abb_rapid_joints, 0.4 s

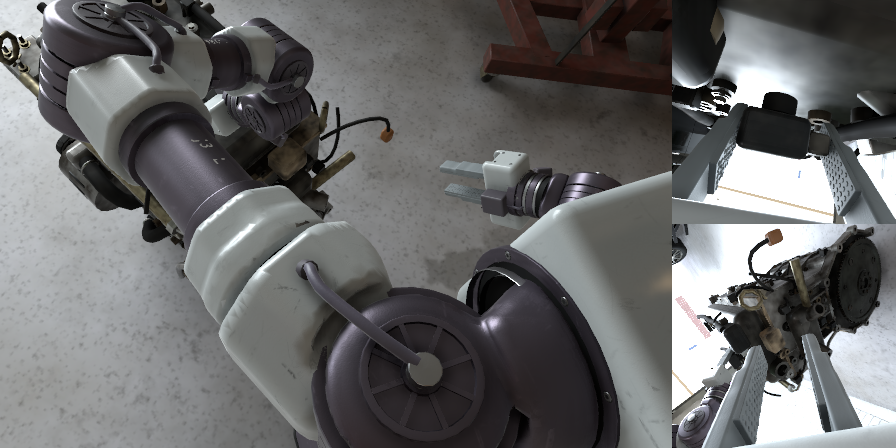R joints -7 43 -52 133 13 -47 -58, 367 -79 711, 66 45 -61, -60 -18 -78, 34. L joints 81 26 -120 92 -60 -57 5, 620 253 709, 66 34 -67, -46 89 0, 66. Torso joints 632. Camera 78 272 1416, 34 -20 -92, -32 -94 8
T_ROB_R: MoveAbsJ [-6.9,42.6,-52.2,133.2,13.2,-47.0,-57.7], vmax, fine, tool0;
T_ROB_R: g_MoveTo 34.4;
T_ROB_L: MoveAbsJ [80.8,25.7,-120.1,91.6,-59.9,-57.3,5.2], vmax, fine, tool0;
T_ROB_L: g_MoveTo 66.3;
Set_torso [631.6];

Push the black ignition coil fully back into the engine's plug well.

T_ROB_R: MoveAbsJ [-6.9,42.6,-52.2,133.2,13.3,-47.0,-57.8], vmax, fine, tool0;
T_ROB_L: MoveAbsJ [80.1,25.4,-120.6,90.8,-58.4,-57.6,4.3], vmax, fine, tool0;
T_ROB_L: g_MoveTo 56.9;
